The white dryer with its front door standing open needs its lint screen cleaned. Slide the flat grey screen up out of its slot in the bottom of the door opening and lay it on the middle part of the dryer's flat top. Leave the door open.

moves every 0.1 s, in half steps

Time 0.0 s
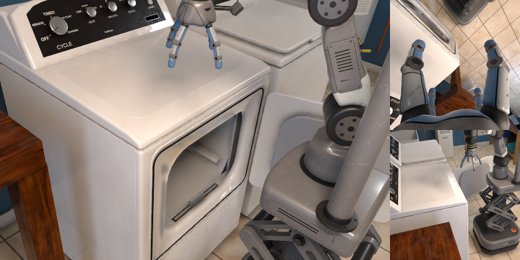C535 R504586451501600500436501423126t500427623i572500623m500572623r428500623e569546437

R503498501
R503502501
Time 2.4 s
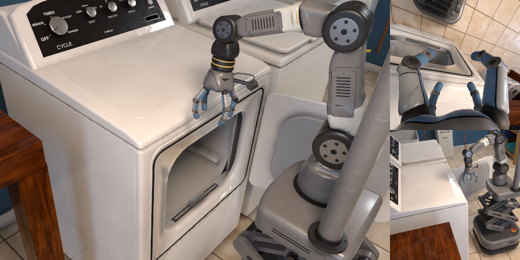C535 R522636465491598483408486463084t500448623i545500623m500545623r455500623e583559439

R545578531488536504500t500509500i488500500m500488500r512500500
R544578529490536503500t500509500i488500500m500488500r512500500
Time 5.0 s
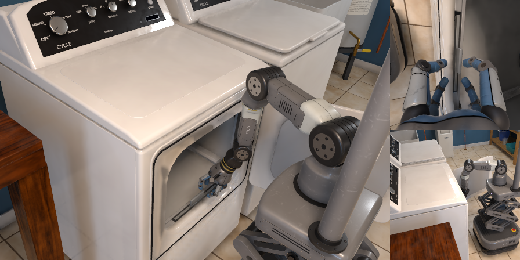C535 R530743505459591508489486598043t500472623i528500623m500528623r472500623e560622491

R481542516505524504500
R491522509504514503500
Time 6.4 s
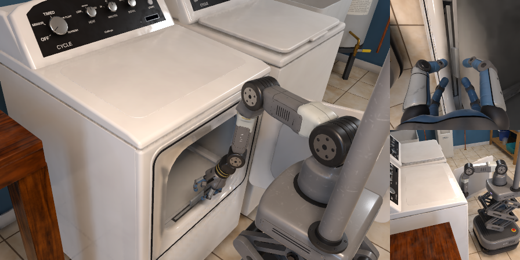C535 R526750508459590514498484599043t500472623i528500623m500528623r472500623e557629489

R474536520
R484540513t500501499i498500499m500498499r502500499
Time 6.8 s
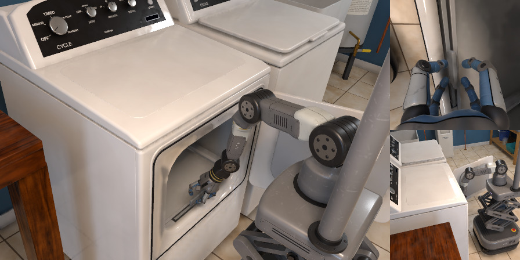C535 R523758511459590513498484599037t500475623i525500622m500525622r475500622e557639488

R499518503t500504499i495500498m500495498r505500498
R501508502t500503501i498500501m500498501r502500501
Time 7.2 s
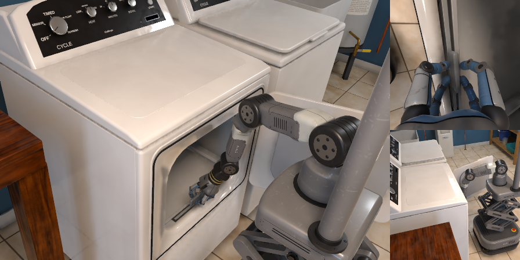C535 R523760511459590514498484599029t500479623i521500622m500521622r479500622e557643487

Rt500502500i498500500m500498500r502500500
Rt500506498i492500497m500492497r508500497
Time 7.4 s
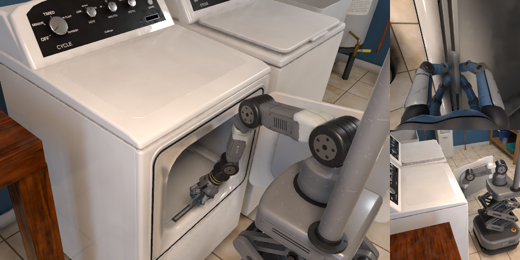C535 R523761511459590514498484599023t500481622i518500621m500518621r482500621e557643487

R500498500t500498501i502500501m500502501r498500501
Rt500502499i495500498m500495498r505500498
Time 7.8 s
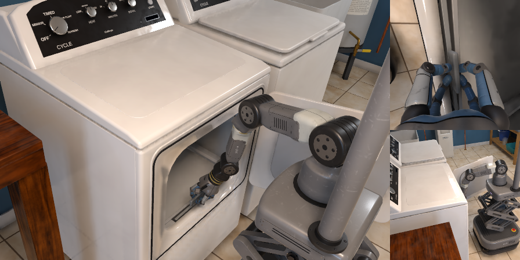C535 R523761511459590514498484599017t500485621i515500620m500515621r483500621e557643487

R502496499
R502484499t500506496r516500491
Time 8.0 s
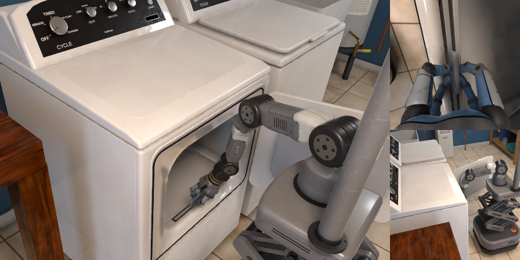C535 R523760511459590513498484599016t500485620i514500620m500515620r483500621e557643487

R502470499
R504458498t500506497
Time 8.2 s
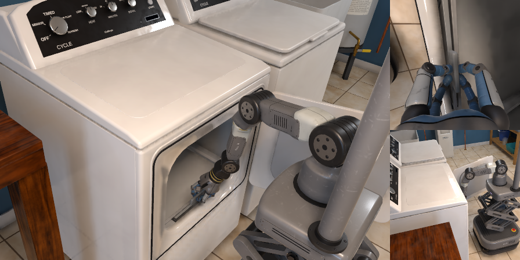C535 R523757510459590513498484599015t500486619i514500620m500514620r484500620e557640488

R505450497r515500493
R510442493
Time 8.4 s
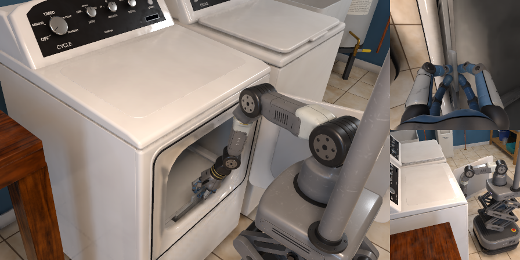C535 R524752510459590513498484599015t500486620i514500620m500514621r485500620e556635488

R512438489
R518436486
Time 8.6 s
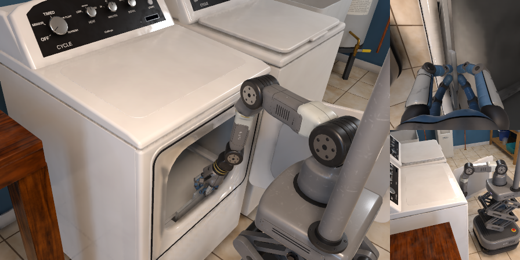C535 R525745509459590514498484599015t500486620i513500620m500514620r485500621e556628489

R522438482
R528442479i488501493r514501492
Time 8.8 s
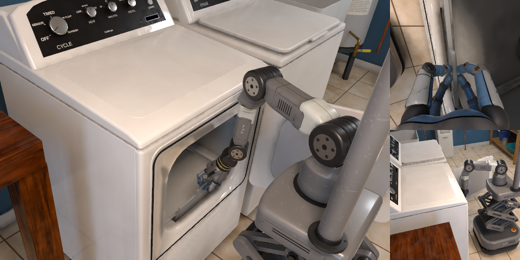C535 R528739506459590514498484599014t500486620i513500620m500513620r485500621e557621489

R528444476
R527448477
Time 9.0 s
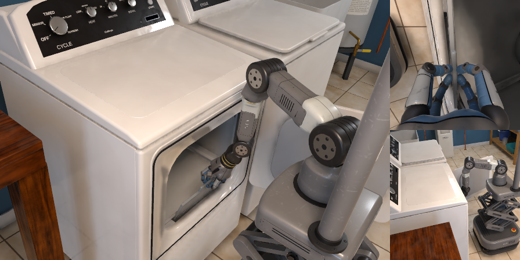C535 R530734505459590514498484599014t500486620i512500619m500513620r486500621e558615489

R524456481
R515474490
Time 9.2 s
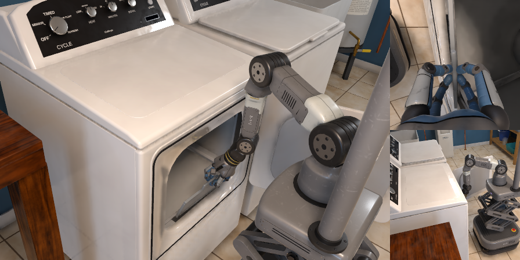C535 R533729502459590514498484599014t500486620i512500619m500513619r486500620e560610489

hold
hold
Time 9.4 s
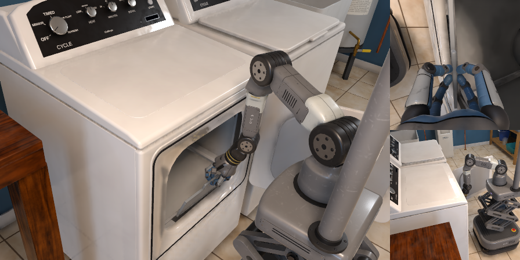C535 R533729502459590514498484599014t500486620i512500619m500513619r486500620e560609488

hold
R515468499
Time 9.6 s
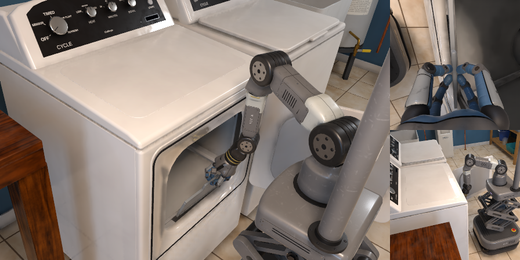C535 R533729502459590514498484599014t500486620i512500619m500513619r486500620e560609489

R530436501498498501500
R538414501497496504500
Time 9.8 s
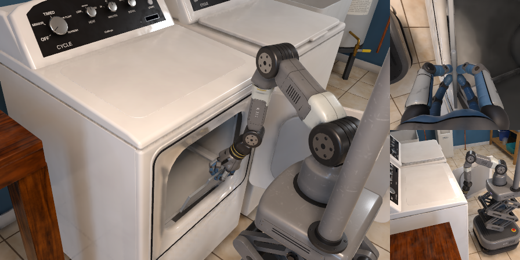C535 R537720502458590513497485599014t500486620i512500619m500513619r486500620e563603488

R543404501496494505500i490501494m499489494
R545398500
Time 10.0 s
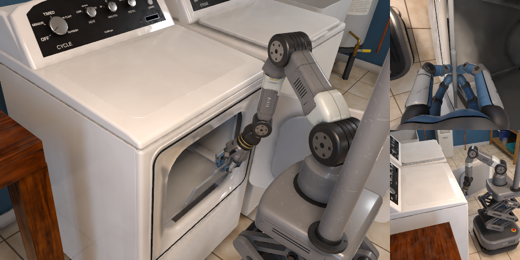C535 R541710502456589511495486599014t500486620i512500619m500513619r486500620e569593486

R545394500497496504500
R540392500497496504500
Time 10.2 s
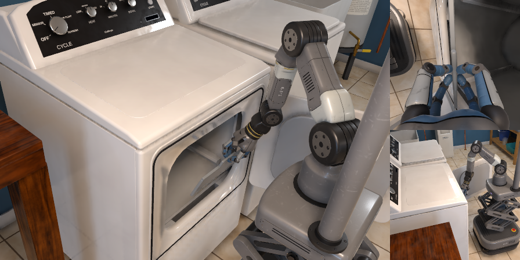C535 R546698502455589509494487599014t500486620i512500619m500513619r486500620e576583482

R538392501497498504500
R536390500499498503500
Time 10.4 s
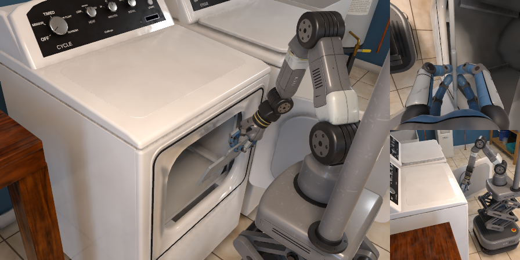C535 R549687502454588509494487599014t500486620i512500619m500513619r486500620e582574475

R536388500i490501495m499490494r514501491
R532388497501498502500
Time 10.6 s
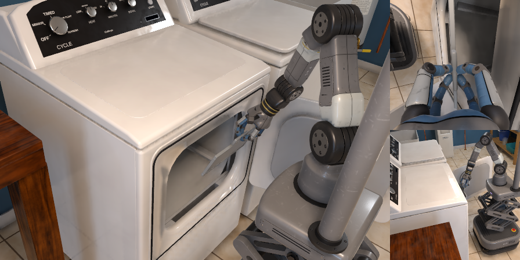C535 R553675502453588509493487599014t500486620i512500619m500513619r486500620e587567466

R529388496
R525388496503500501500m499490495
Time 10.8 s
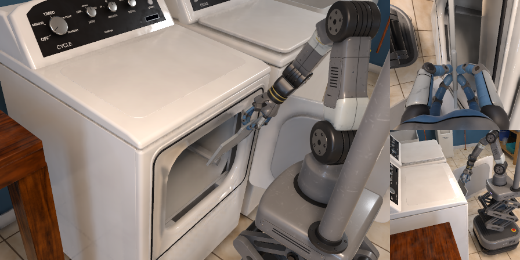C535 R555666502453588509493486599014t500486620i512500619m500513619r486500620e591562455

R523388497m499490495
R521386496504500500500m499490495
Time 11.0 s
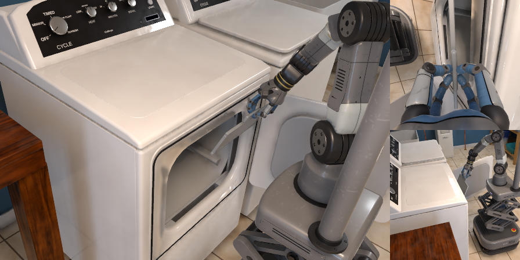C535 R558651501453588511493484599014t500486620i512500619m500513619r486500620e593559445

R518386495504500500500m499490495
R514384497504500500500m499490495
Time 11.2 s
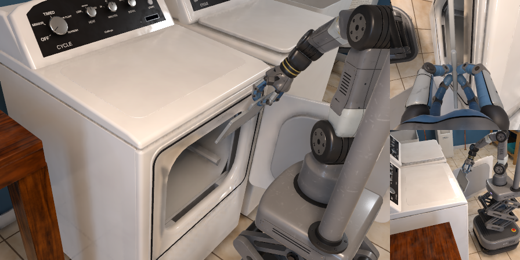C535 R560642501453587512493483598014t500486620i512500619m500513619r486500620e595558435

R511384499505500502500m499490495
R504384503506498504500m499490495
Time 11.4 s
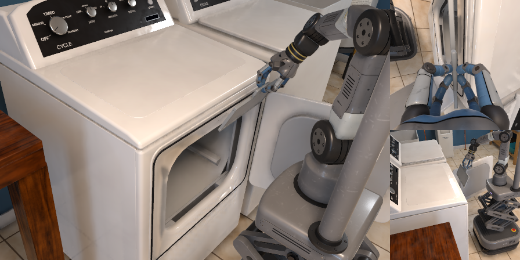C535 R561630501453587514493481598014t500486620i512500619m500513619r486500620e596558429

R494384505506498504500m499490495
R475394513507498505500m499490495
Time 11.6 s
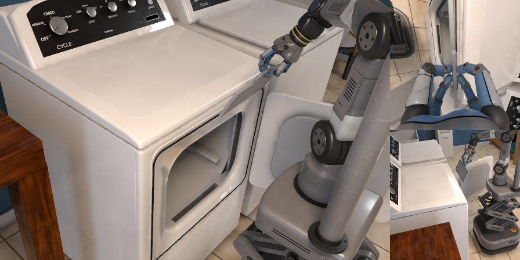C535 R560615502452586517493477597014t500486620i512500619m500513619r486500620e596558425

R455406523511498508500m499490495
R432432535513496512500m499490495
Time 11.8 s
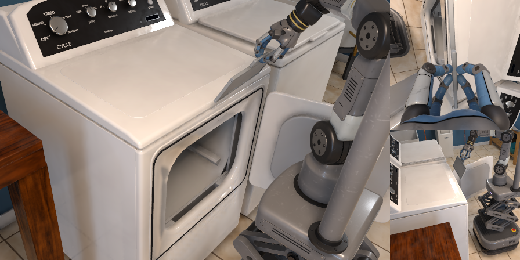C535 R554606504449584520493473596014t500486620i512500619m500513619r486500620e597558425

R413456545514496513500m499490495
R404480549514496515500m499490495
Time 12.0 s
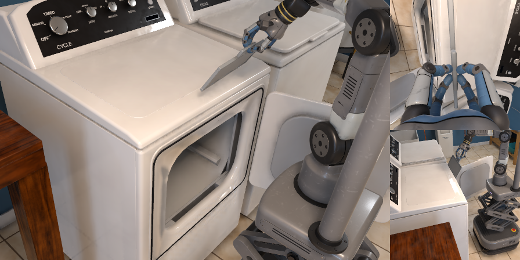C535 R547603508446582522492469595014t500486620i512500619m500513619r486500620e596558430

R402494550514496515500m499490495
R400502551514498515500m499490495
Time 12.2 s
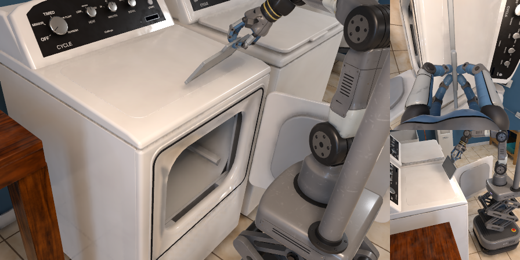C535 R533602515441577526493463593014t500486620i512500619m500513619r486500620e594558436

R400508551517498516500m499490495
R401514548517498516500m498490495
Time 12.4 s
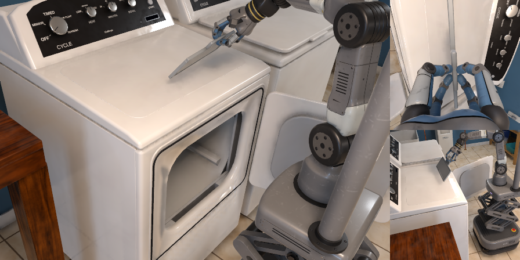C535 R522603521437572530494457590014t500486620i512500619m500513619r486500620e591558442

R401518548517498516500m498490495
R403522547518500518500m498489495
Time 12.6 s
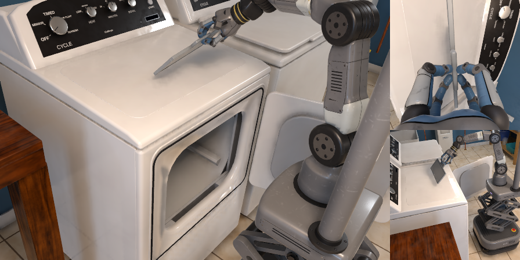C535 R511606526433567533496452588014t500486620i512500619m500513620r486500620e586560447

R405524546520500517500m498489494
R414522539519500515500m498489494
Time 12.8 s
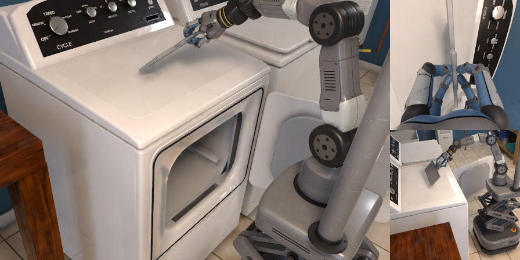C535 R501608531430561537498446584014t500486620i512500619m500513620r486500620e581562453

R423522535516500514500m498489494
R443530529512502510500m498489494
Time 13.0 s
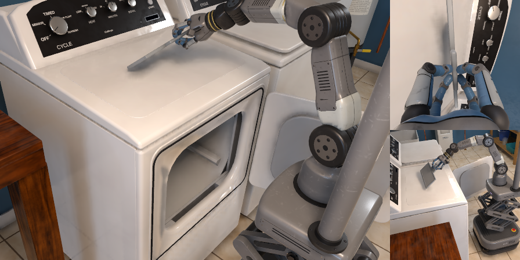C535 R493611535428556540501442581014t500486620i512500619m500513620r486500620e577565457

R464540523508502507500m498489494
R489544510m498489494
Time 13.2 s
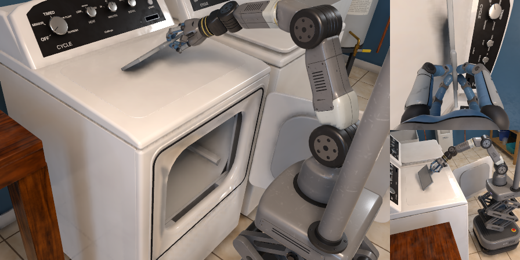C535 R490616537427554542502440580014t500486620i512500619m500513620r486500620e573568460

R511548499m498489494
R520552492498500496500i490501495m498490495
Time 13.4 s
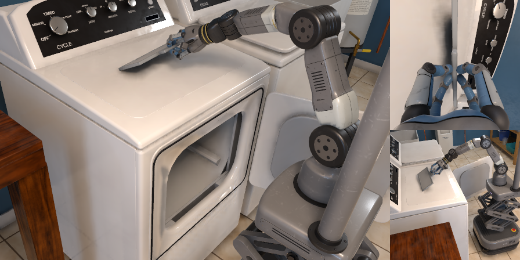C535 R491621536427553542502440580014t500486620i513500619m500513619r486500620e573568461

R521554489497500495500i490501495m498490495r514501491
R518554491496500493500m498491495
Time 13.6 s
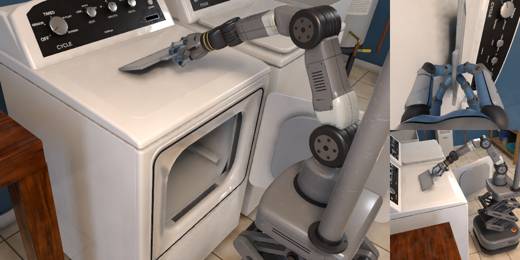C535 R493625535427555541502441581014t500485620i513500620m500512619r485500620e573568461

R514552493496500488500m498491496
R511544495496500488500m498491496r516500490
